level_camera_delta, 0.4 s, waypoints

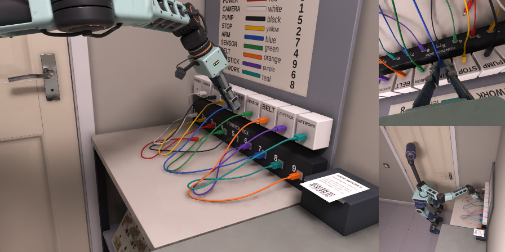R 129 247 928, 51 82 25, -44 0 90, 15. Base. Camera 405, 0 33 94, 100 -1 0

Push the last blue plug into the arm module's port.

R495498498501500499485 B500500500
